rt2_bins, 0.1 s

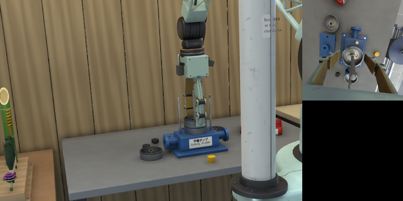R 860 1 126, 0 0 -100, -100 0 0, 102. Camera -583 512 536, 95 -23 -21, -24 -97 -6

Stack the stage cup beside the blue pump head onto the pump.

0 128 128 131 128 128 128 105
